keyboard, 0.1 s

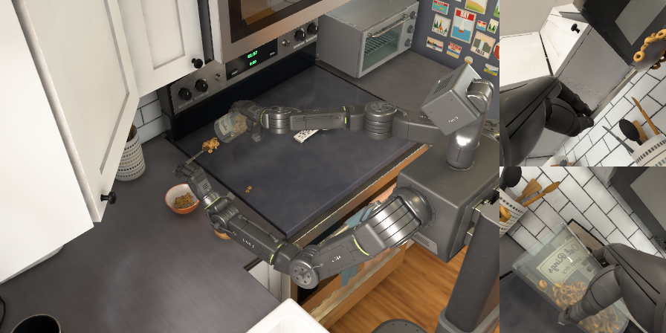R -82 1105 1413, -37 82 43, -59 -57 57, 76, tips 13 -6 104, 17 84 105, 3 82 107, -11 83 103, -23 89 85. L -251 1103 1191, -77 2 63, -2 100 -6, 0, tips 13 -32 104, 18 -43 106, 3 -43 105, -10 -41 102, -23 -40 92. Camera 1293, -3 68 73, 100 4 0

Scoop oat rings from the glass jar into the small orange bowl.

R> x15 L> a6 f3 s8
